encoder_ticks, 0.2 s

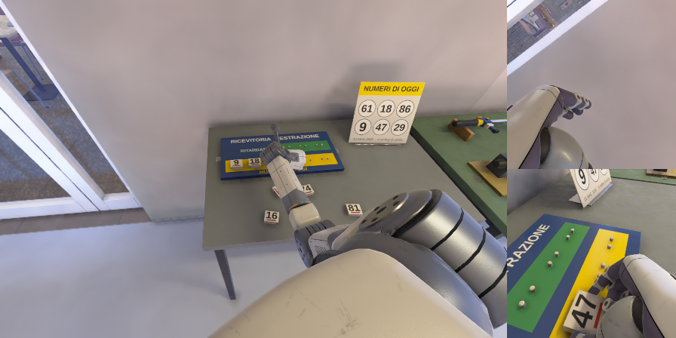R joints 17 14 20 72 -38 -74 119, 519 -595 36, 46 -31 -83, -56 -83 0, 30, tips 15 15 124, 15 76 125, 6 44 73, -10 40 65, -21 39 58. L joints 42 24 -17 129 -139 55 -73, 528 48 594, 21 -97 11, -98 -21 -4, 96, tips 15 12 123, 21 -106 124, 4 -106 125, -13 -107 122, -28 -104 102. Torso joints 920. Base. Head -40 48. Camera 111 -50 712, 52 -43 -74, -64 -77 0
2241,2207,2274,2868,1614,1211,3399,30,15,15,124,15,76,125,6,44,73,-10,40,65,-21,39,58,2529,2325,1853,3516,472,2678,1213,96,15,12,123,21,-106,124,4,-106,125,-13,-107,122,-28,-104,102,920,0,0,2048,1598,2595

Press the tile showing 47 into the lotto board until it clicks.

2240,2207,2274,2873,1615,1208,3396,14,16,28,122,16,64,123,6,44,70,-10,40,62,-20,39,57,2529,2326,1853,3516,472,2678,1213,96,15,12,123,21,-106,124,4,-106,125,-13,-107,122,-28,-104,102,920,0,0,2048,1598,2594
